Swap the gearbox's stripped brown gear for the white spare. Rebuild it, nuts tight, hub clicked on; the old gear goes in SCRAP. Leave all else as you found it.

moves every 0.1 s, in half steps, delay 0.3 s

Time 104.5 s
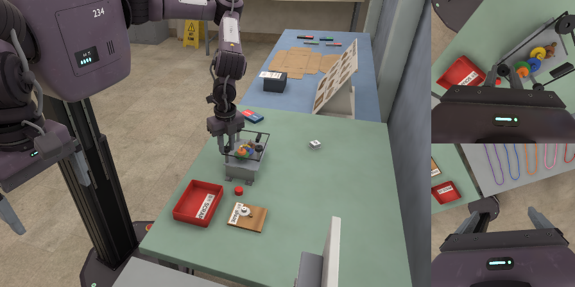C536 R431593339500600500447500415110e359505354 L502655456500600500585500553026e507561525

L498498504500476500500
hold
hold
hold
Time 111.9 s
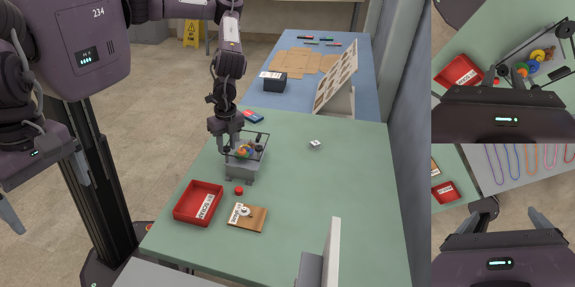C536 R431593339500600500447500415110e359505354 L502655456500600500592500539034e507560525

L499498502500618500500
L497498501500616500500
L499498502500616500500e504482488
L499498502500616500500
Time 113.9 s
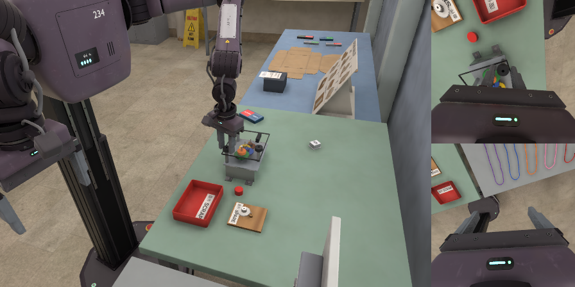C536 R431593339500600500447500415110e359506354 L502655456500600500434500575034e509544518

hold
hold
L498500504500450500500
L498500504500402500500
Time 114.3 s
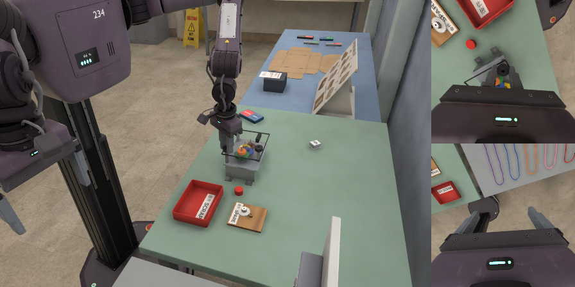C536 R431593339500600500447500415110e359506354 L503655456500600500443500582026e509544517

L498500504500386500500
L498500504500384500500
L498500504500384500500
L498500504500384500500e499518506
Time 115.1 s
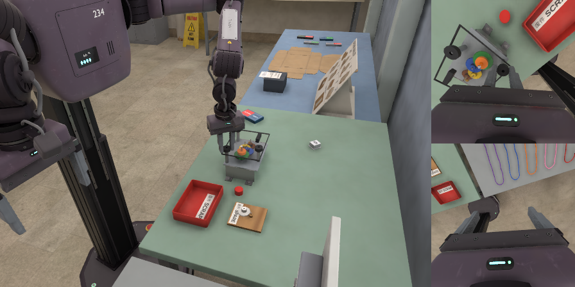C536 R431593339500600500447500415110e359505354 L502655456500600500404500472026e509551521

L498500504501384498500
L500500504501384498500
L500500504500382500500e497516501
L500500504500384500500
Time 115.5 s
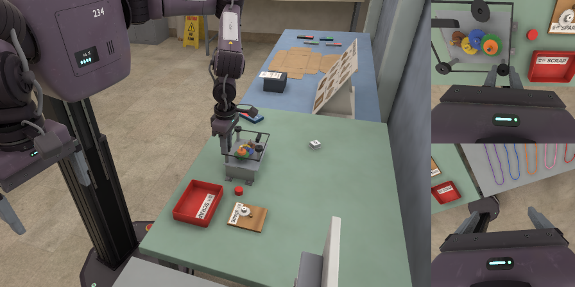C536 R431593339500600500447500415110e359505354 L502655456500600500470500405026e508555523

L500500504500384500500
L500500504500384500500e498512499
L500500504500384500500
L500500504500384500500
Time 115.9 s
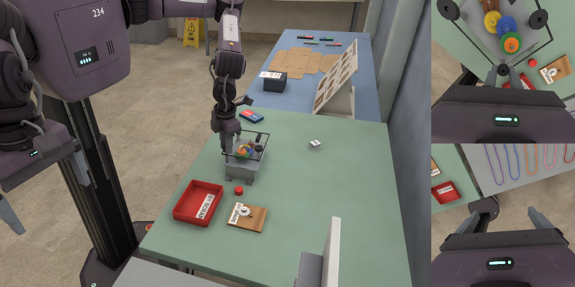C536 R431593339500600500447500415110e359505354 L502655456500600500554500416026e507558525

L500500504500384500500e501498494
L500500504500384500500
L498500504500384500500e500504496
L498500504500384500500e503494495
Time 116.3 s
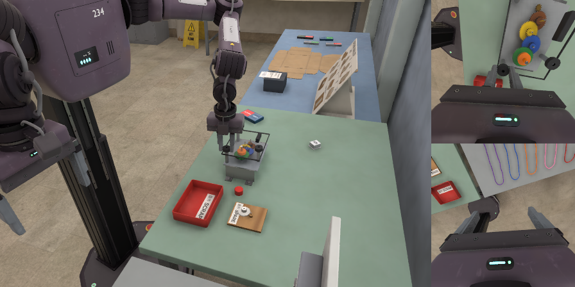C536 R431593338500600500447500415110e359505354 L502655456500600500599500489026e507561526

L497500505500384500500
L497500505500392500510e499506497
L497500505500432500508
L498500504500476500500
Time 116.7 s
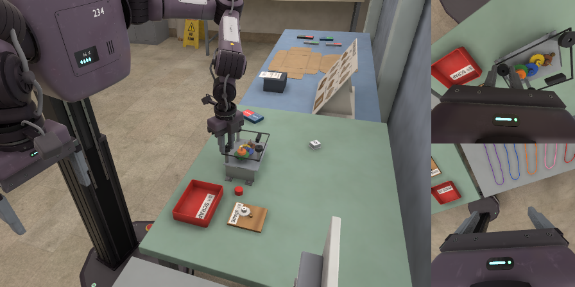C536 R431593339500600500447500415110e359505354 L503655456500600500572500569026e507560525

hold
hold
hold
L499498502500508500500
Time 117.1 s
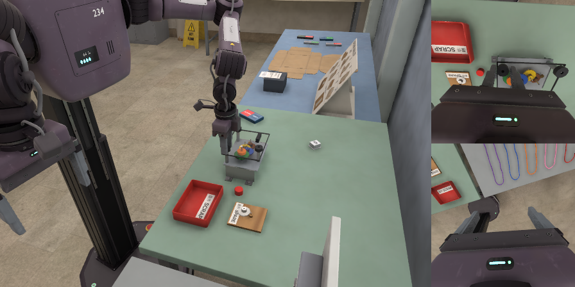C536 R431593339500600500447500415110e359505354 L502655456500600500538500593034e507561526

L499498502500550500500
L497498501500594500500
L497498501500614500500e504486491
L499498502500616500500
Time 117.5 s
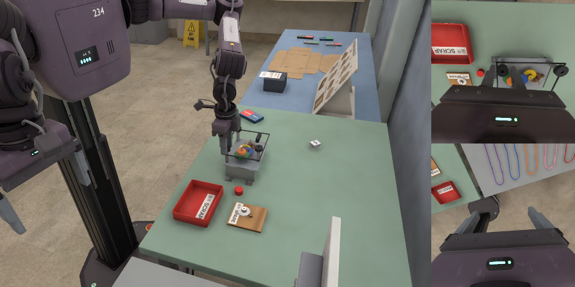C536 R431593339500600500447500415110e359505354 L502655457500600500545500589034e507561526

L499498502500616500500e505482487
L499500502500618500500
L499500502500618500500
L499500502500618500500e504484488
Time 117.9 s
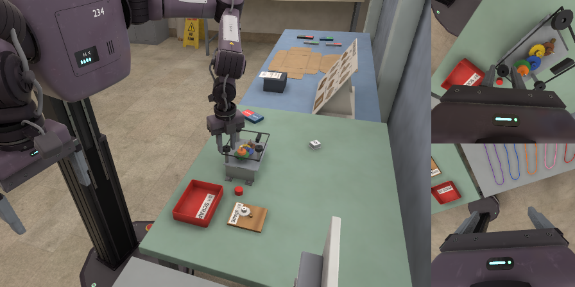C536 R431593339500600500447500415110e359505354 L502655456500600500597500526034e507559525

L499498502500616500500
L499498502500616500500
L499498502500618500500e503484490
L498498504500618500500
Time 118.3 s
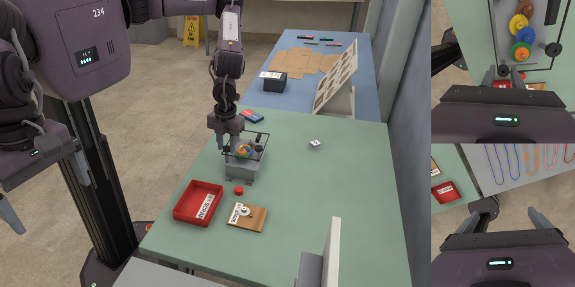C536 R431593339500600500447500415110e359505354 L502655456500600500581500441034e508555523

L499498502500616500500e504478488
L499500502500618500500
L499500502500618500500
L498500504499616502500e502478487
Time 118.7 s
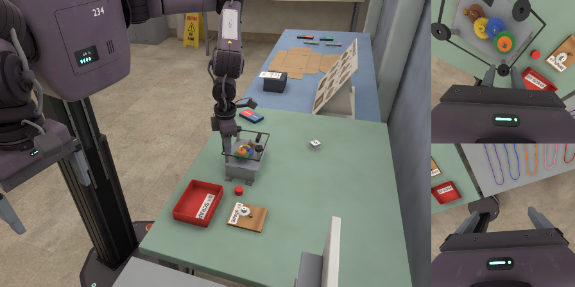C536 R431593339500600500447500415110e359505354 L502655456500600500506500400034e508551521

L499498502499616502500
L499498502500618500500e501494494
L499498502498618499500
L498498504500616500500e500502500
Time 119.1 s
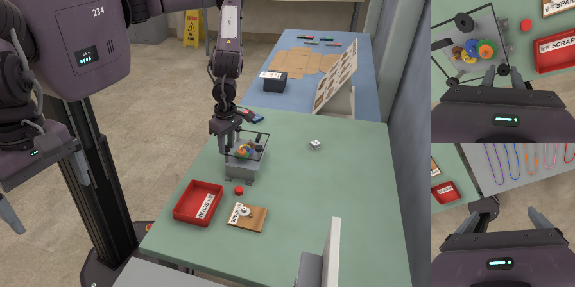C536 R431593339500600500447500415110e359505354 L502655456500600500426500432034e509547519

L499498502500616500500
L498500504500618500500e501496494
L499498502500618500500e501502498
L499500502500608500466
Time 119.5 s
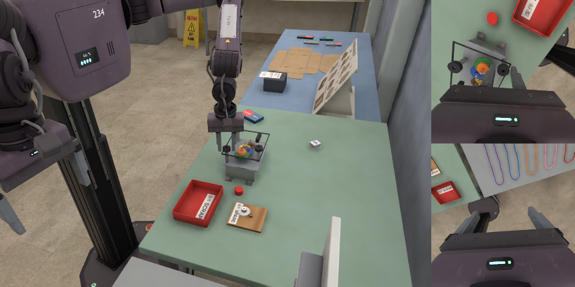C536 R431593339500600500447500415110e359506354 L502655456500600500401500514034e509545519

L499500502500568500500
L499498502500524500500
hold
hold
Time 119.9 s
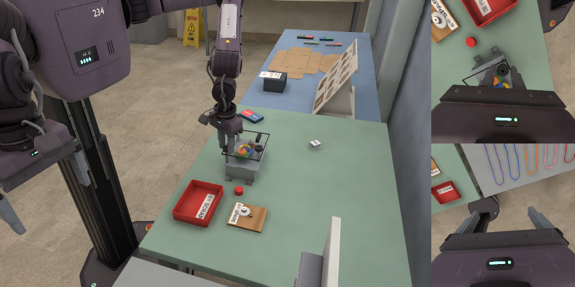C536 R431593339500600500447500415110e359505354 L503655456500600500443500582034e509545518

hold
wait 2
L496500503500452500500
L496500503500402500500
L496500503500384500500
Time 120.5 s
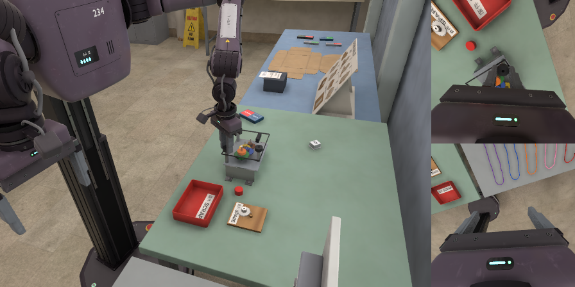C536 R431593339500600500447500415110e359505354 L503655456500600500447500585025e509544518

L498500504500382500500
L498500504500382500500
L499500502500382500500e500514504
L499500502500382500500
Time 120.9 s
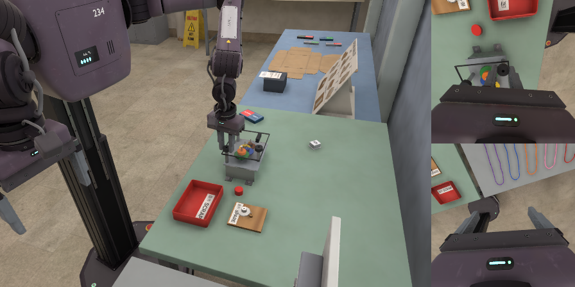C536 R431593339500600500447500415110e359505354 L503655456500600500409500541025e509548520

L499500502500382500500
L499500502498384499500
L499500502500384500500
L501500503500382500500e498514504
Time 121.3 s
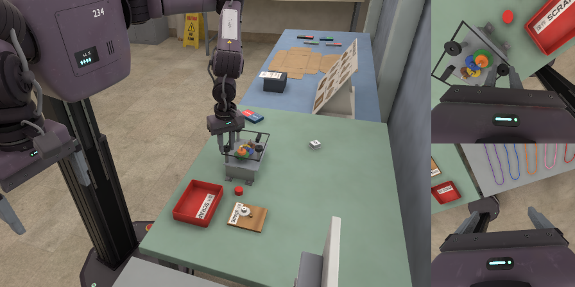C536 R431593339500600500447500415110e359505354 L502655456500600500411500455025e508552522

L501500503500382500500
L500500504501382498500
L500500504501382498500
L500500504500382500500e498512499
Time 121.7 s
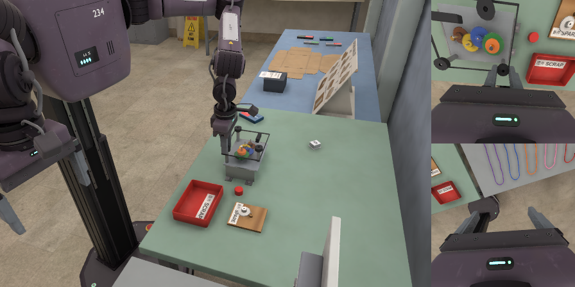C536 R431593339500600500447500415110e359505354 L502655456500600500478500402025e508556524

L500500504500384500500
L500500504500384500500
L500500504500382500500e501498498
L500500504500382500500
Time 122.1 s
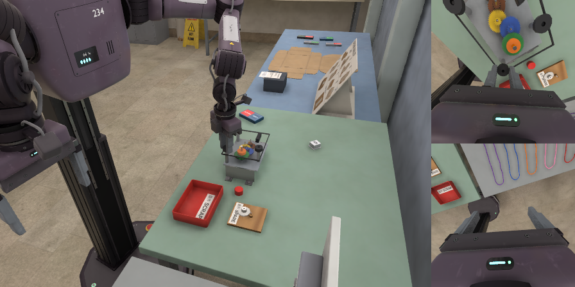C536 R431593338500600500447500415110e359505354 L502655456500600500562500422025e507559525

L500500504500384500500e499506497
L499500506500384500500e500502496
L497500505500382500500e503492495
L497498505500382500500
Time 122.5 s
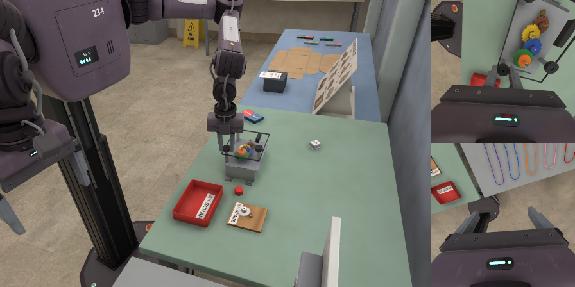C536 R431593338500600500447500415110e359505354 L502655456500600500600500499025e507560525

L498496504500392500500
L498496504500432500500
hold
hold
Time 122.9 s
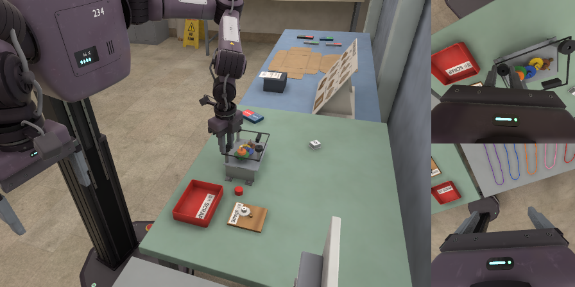C536 R431593338500600500447500415110e359505354 L503655456500600500564500577025e507561526

hold
L496482503e504486493
L491464500500506500500e506470492
L471462486500532500500e511460474
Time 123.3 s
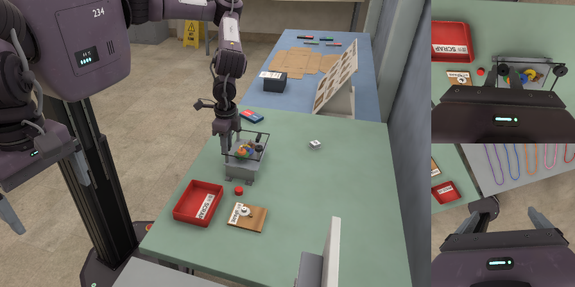C536 R431593339500600500447500415110e359505354 L503654456501600500538500592025e506562526

L451472473500560500500e513460453
L443504467502582501500e512480441
L446542469502596501500e506510438
L459572475499604502500e503522445
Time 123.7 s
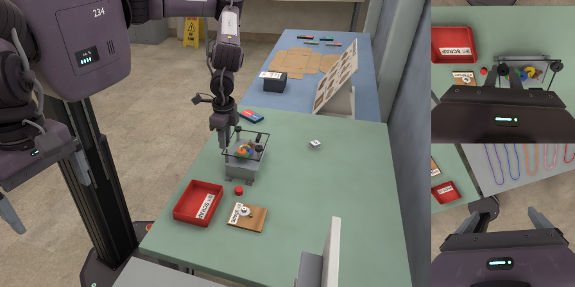C536 R431593339500600500447500415110e359505354 L500649455500600500547500588025e508556524

L474586485497608501500e497534456
L485588495498606499500e495542466
L489584499498594499500e494534468
L495566502498564499500
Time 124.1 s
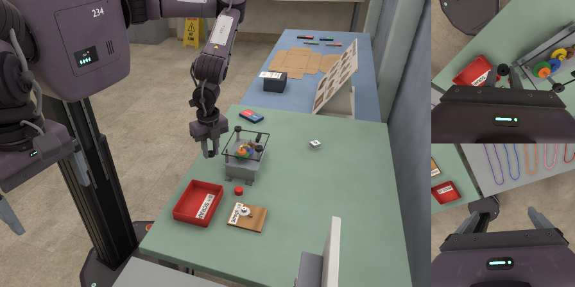C536 R431593338500600500447500415110e359505354 L489656448500600501593500537025e509556511

L497546501500532500500
L499530502500512500500
L499518502498504499513
L498508504
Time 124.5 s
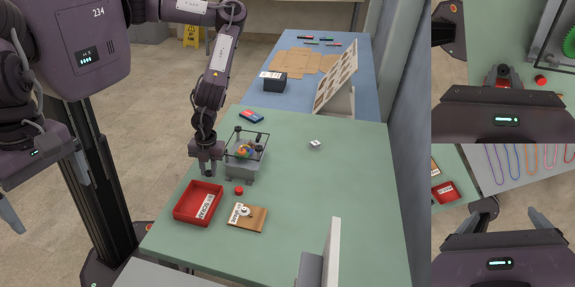C536 R431593339500600500447500415110e359505354 L487674447500600500596500471025e508563504

hold
L501500503
hold
hold
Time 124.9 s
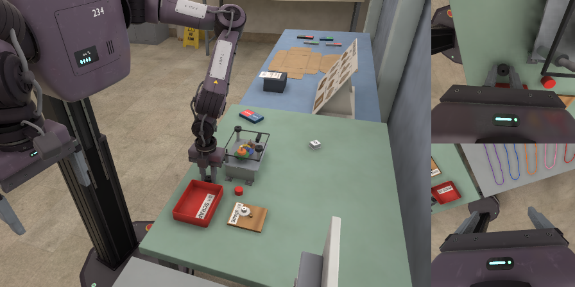C536 R431593339500600500447500415110e359505354 L486679447500600500594500466031e508566503

hold
L499480502
L499460502500504500500
L503438504500530500500
L509422504500562500500
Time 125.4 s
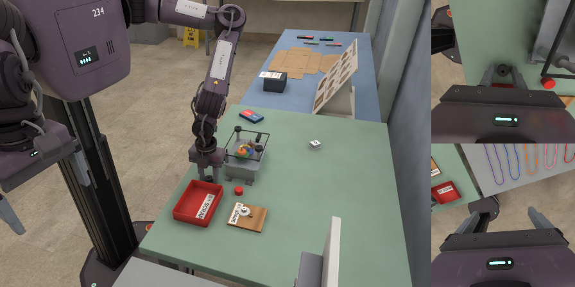C536 R431593339500600500447500415110e359505354 L487679447500600500594500466038e508566503

L515418505502588501500e508432506
L522424509502602501500e506428505
L535432511500608500500e501432516
L545438514500610500500e497438519
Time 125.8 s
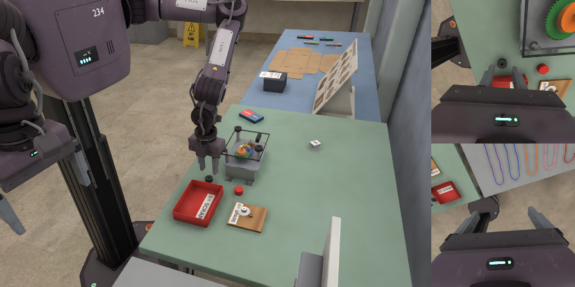C536 R431593339500600500447500415110e359505354 L488667447501600500583499445038e509558506

L555446514500610500500e495444522
L563458516500608500500e494450521
L569470519500608500500
L573480519500610500500
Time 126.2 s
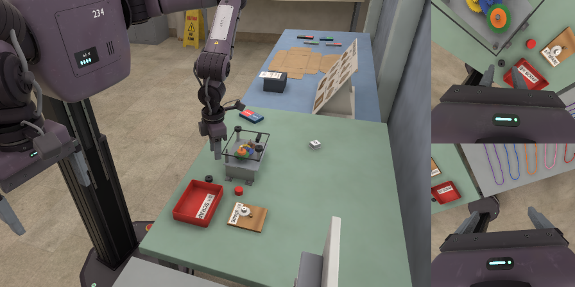C536 R431593338500600500447500415110e359505354 L495651448500600500518500402038e509542510

L576492518500612500500
L575502520500608500500
L572512518500598500500e502506496
L563520516501582498500e507534504
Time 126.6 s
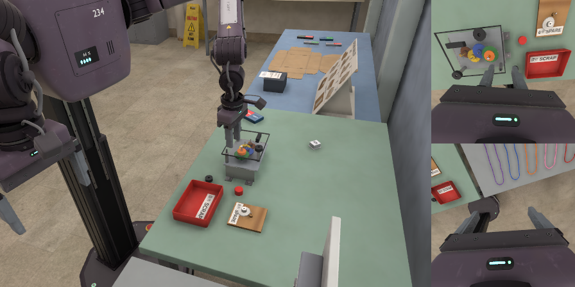C536 R431593339500600500447500415110e359505354 L510644452500600500440500420038e508534514

L543522513501552498500e507540504
L522520509500522500500e504526500
L507512504
L499502502498502499500
